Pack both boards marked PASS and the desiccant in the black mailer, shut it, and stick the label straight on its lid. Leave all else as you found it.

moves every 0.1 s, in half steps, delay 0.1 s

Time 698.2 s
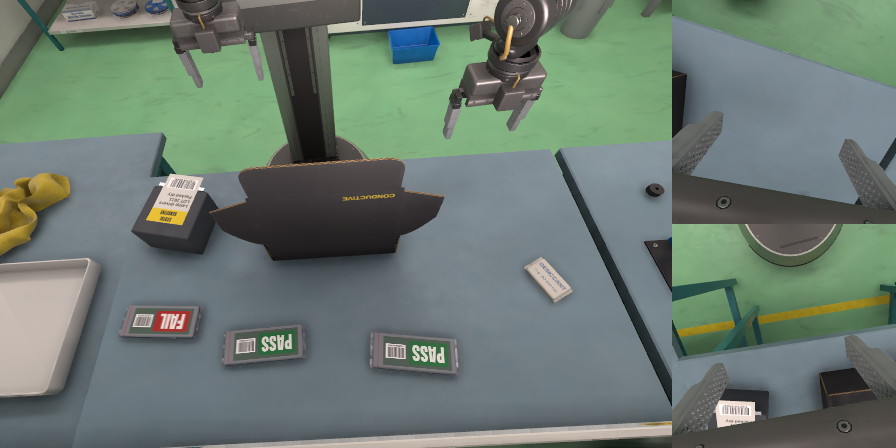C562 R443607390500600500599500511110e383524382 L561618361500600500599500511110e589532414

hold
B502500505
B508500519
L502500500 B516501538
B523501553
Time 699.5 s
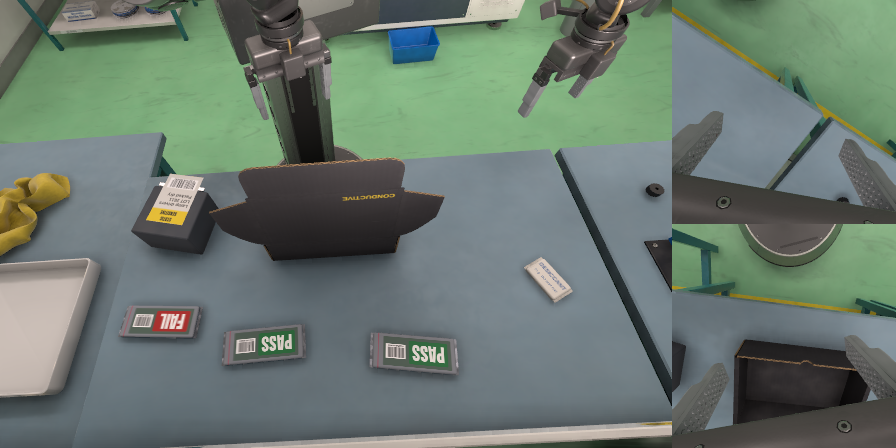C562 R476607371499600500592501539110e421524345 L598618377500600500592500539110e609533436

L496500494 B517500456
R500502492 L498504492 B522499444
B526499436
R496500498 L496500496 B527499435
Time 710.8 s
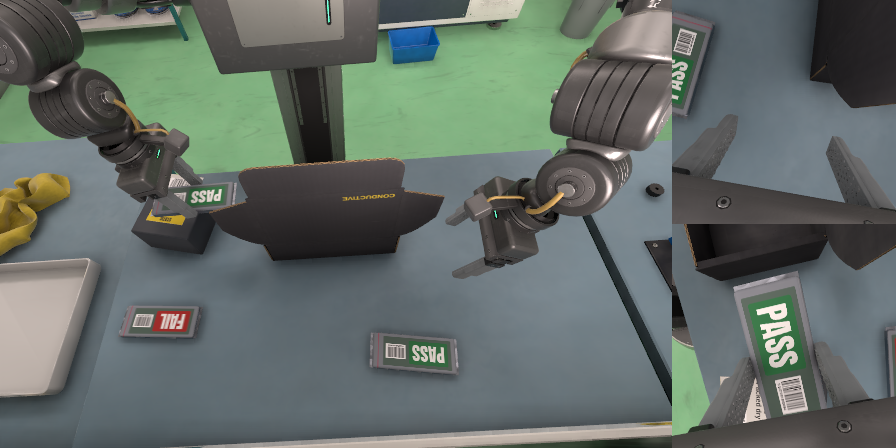C562 R434621332522597500506499400057e358544351 L542628304459591503505499600084e594545362

R635504531502502500500e621484449 L445522379
R636508513e631488455 L442528383500500502500
R634512503 L442532393e355562435
R630518495 L452534421498500500500e383566456
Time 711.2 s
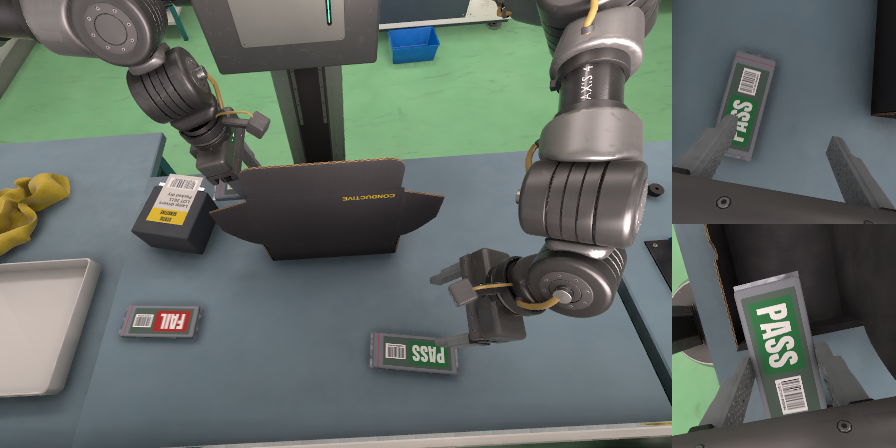C562 R461621338522598501505500400057e382541342 L532633279456590503506499600084e568554346

R626524493 L465532451e419560476
R598526492 L482522478e460540487
R566524495
R530514495500502498500 L496500500
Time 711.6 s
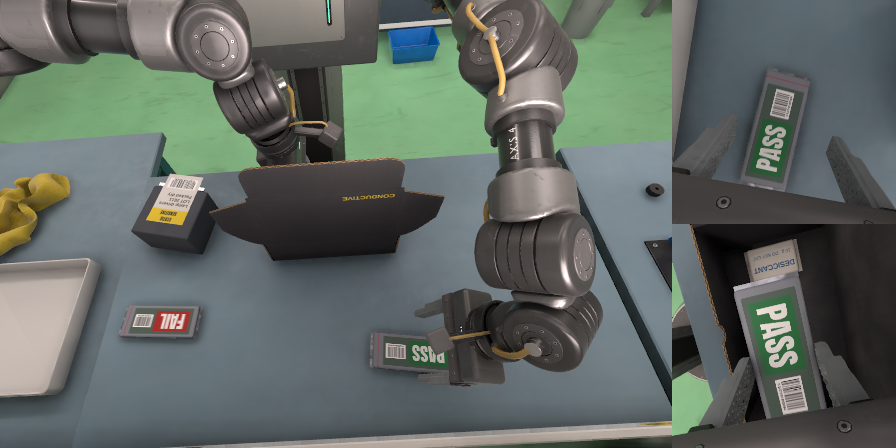C562 R484626336522598501505500400057e407543337 L527638270456590503506500600084e550565339

R508504498 L494498500
hold
hold
hold
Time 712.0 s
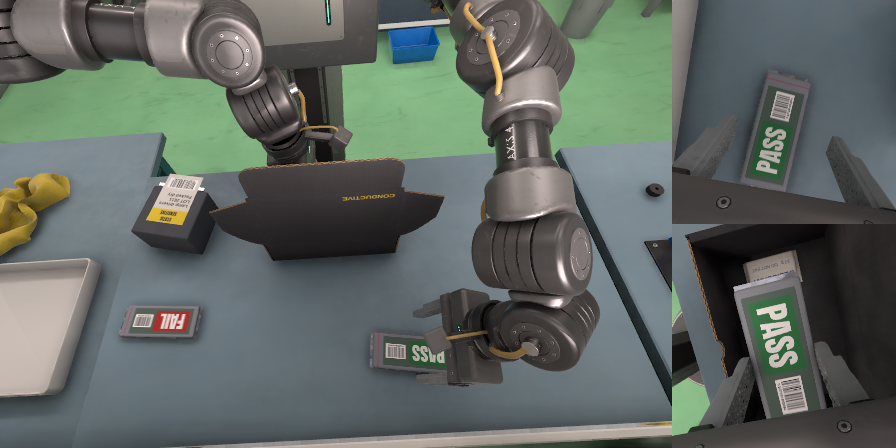C562 R486627336523597501504500400057e411545336 L526638270456590503506500600084e550566339

R500530500 L500510500
R498562500 L498522500500502500500
R498584498 L498536498
R500588498 L498544498500504500500
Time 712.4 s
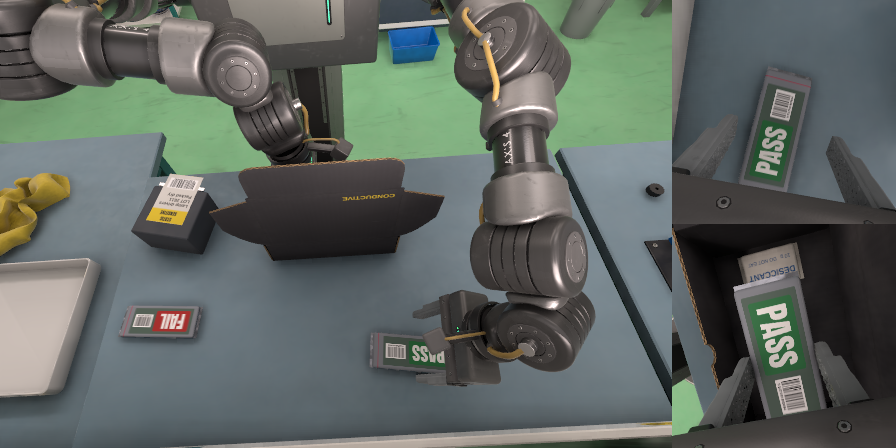C562 R486636336523597501505500400057e411549335 L526641270456590503506500600084e550567339

R500578500 L500546500
R500558500 L500542500
R500534500 L500530500
R500518502500500500515 L500520502500500500470
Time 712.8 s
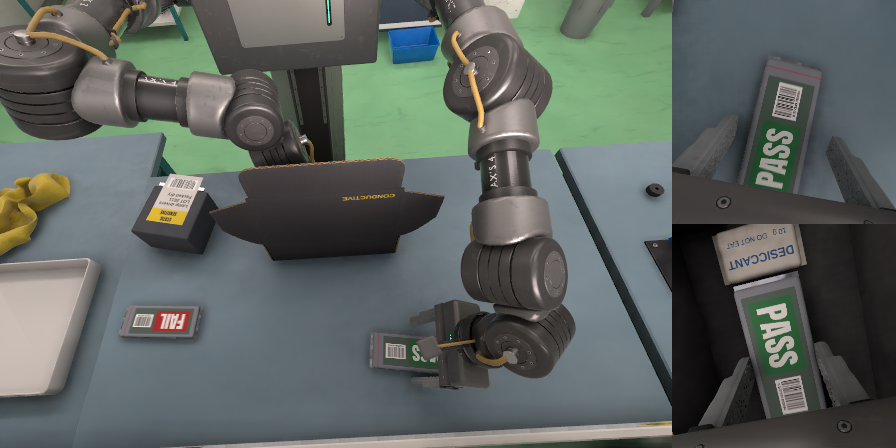C562 R486650336523597501505500400057e413561333 L526650270456590504508500600084e548575339

R500506500 L500508500
hold
hold
hold
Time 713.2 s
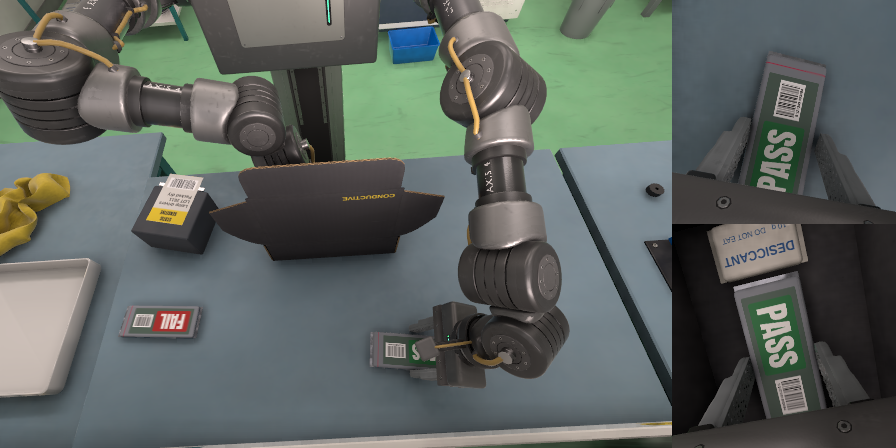C562 R486652336523597501505500400057e413563333 L526652270456590504508500600057e547577339

hold
hold
L500500500500500500496
R500494500 L500496500
R500470500 L500472502
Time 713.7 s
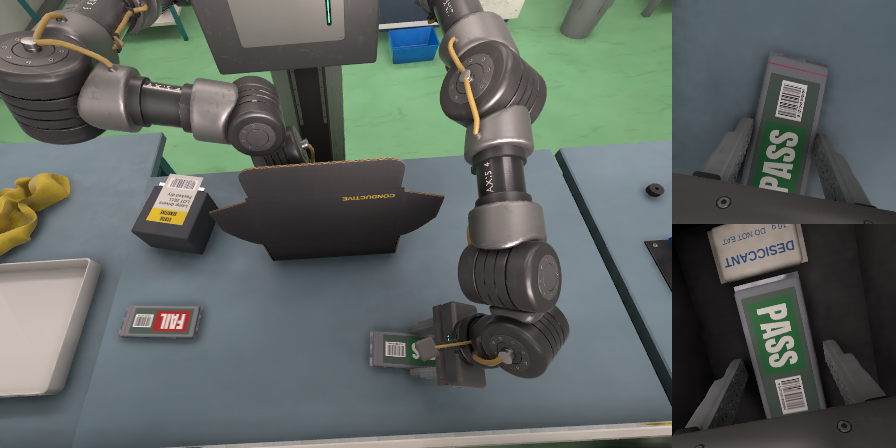C562 R486652336523597501505500400072e413563333 L526652270456590504508500600057e547577339

R498442500 L504444504
R486414502 L518414516500498500500
R470402505500502500460 L533396529
R438406503500504500460 L545388541500498500500
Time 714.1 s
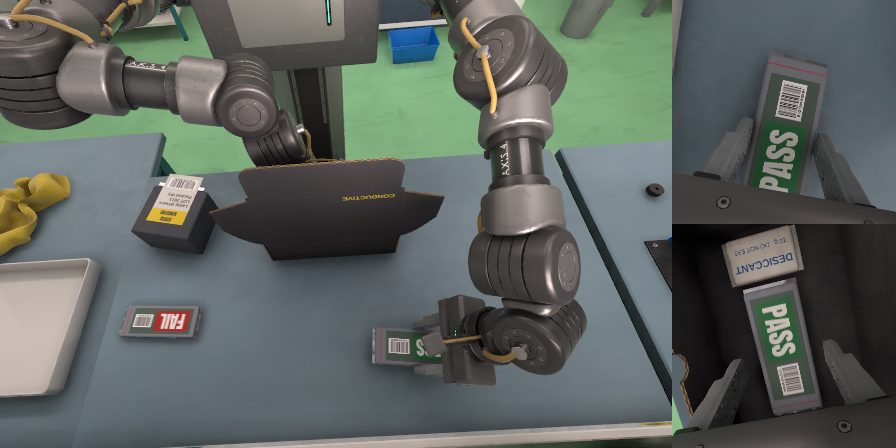C562 R485641335523597501505500400072e411555334 L527643271456590503507500600057e552567339

R408422500500504502460e408438524 L547394551500498500500
R384438496502506502470 L551396557
R376450495 L551400561502498500500
R374454491502504500500 L551406567502496500500e571430561
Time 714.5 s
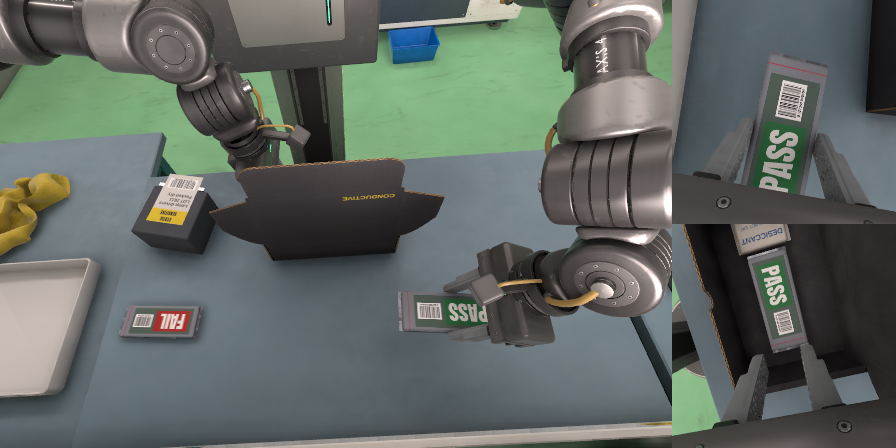C562 R468624335522598500501500400025e392543338 L537620280456590502506501600057e568545348

R374450485502506502500 L548410575e573442564
R378442479502506502500 L546416587502496500500e580450572
R385438474502508502500e409468562 L538424595502496500500
R389436470504512502500e427456568 L522440606502496500500
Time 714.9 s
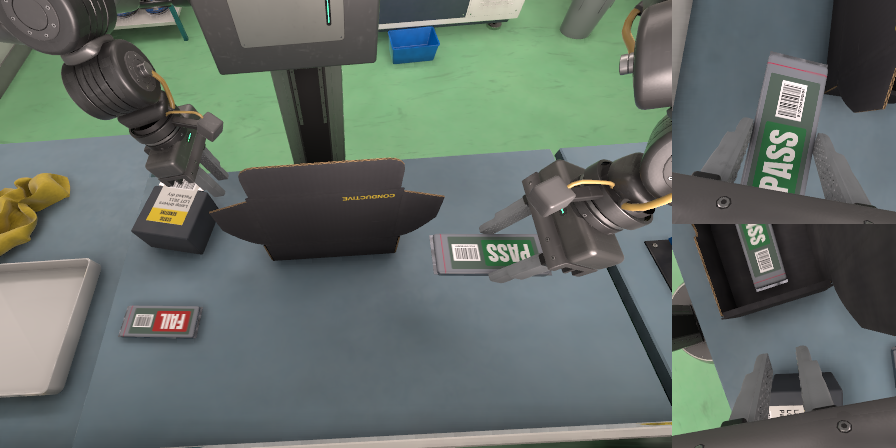C562 R442613332522598501497501400024e368538349 L547601296456590501503501600057e584532362

R395436470504514502500e445450567 L504456612502496500500
R415446474504516502500e465454557 L480478614502494500500
R442464481502514502500e481470536 L458498607
R470484489 L432522589502496502500
